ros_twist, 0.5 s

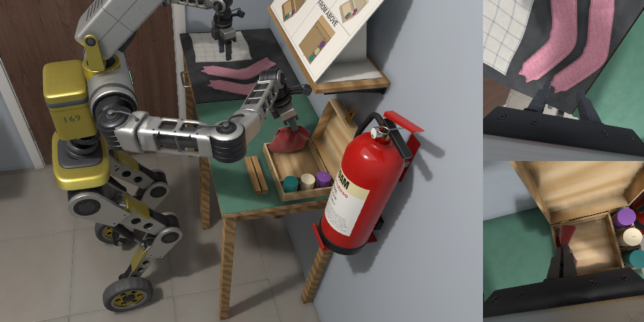R 586 -193 130, 45 -6 -89, -11 -99 1, 3. L 493 256 142, 9 1 -100, 16 -99 0, 49. Base. Camera 53 -1061 991, 27 64 -72, 94 -33 6

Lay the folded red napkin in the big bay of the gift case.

right_twist: {linear: {x: -0.009, y: -0.085, z: -0.090}, angular: {x: -0.08, y: 0.01, z: -0.05}}
right_gripper: {position: 0.006}
left_twist: {linear: {x: 0.000, y: 0.000, z: 0.000}, angular: {x: 0.00, y: 0.00, z: 0.00}}
left_gripper: {position: 0.049}
cmd_vel: {linear: {x: 0.000, y: 0.000}, angular: {z: 0.000}}
